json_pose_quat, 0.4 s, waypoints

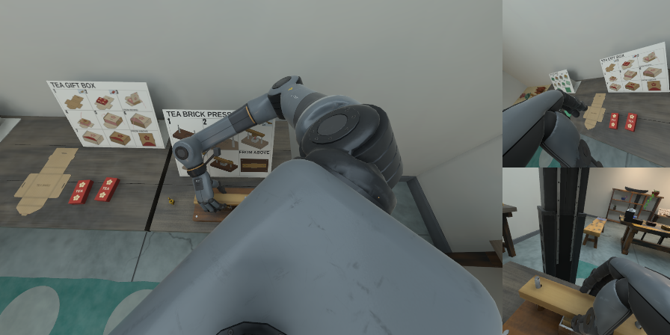R 304 -109 98, -35 -27 -90, -66 75 3, 34, tips 17 18 124, 25 69 125, 6 70 125, -15 71 120. L 526 285 511, 0 0 -100, -100 0 0, 96, tips 17 13 122, 29 -106 123, 6 -107 125, -18 -107 121. Base. Head -46 62. Camera 94 -47 710, 33 -34 -88, -72 -69 0
{"right": {"position": [0.304, -0.109, 0.098], "rotation": [0.219, 0.348, -0.909, 0.066], "gripper": 0.034, "thumb": [0.017, 0.018, 0.124], "index": [0.025, 0.069, 0.125], "middle": [0.006, 0.070, 0.125], "ring": [-0.015, 0.071, 0.120]}, "left": {"position": [0.526, 0.285, 0.511], "rotation": [0.000, 0.707, -0.707, 0.000], "gripper": 0.096, "thumb": [0.017, 0.013, 0.122], "index": [0.029, -0.106, 0.123], "middle": [0.006, -0.107, 0.125], "ring": [-0.018, -0.107, 0.121]}, "base": [0.000, 0.000, 0.000], "head": [-0.808, 1.081]}

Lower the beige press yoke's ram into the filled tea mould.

{"right": {"position": [0.304, -0.109, 0.097], "rotation": [0.219, 0.347, -0.910, 0.067], "gripper": 0.020, "thumb": [0.019, 0.048, 0.116], "index": [0.023, 0.050, 0.119], "middle": [0.006, 0.059, 0.121], "ring": [-0.015, 0.070, 0.121]}, "left": {"position": [0.526, 0.286, 0.510], "gripper": 0.075, "index": [0.029, -0.105, 0.123], "middle": [0.006, -0.046, 0.090], "ring": [-0.013, -0.045, 0.096]}, "base": [0.000, 0.000, 0.001], "head": [-0.805, 1.080]}
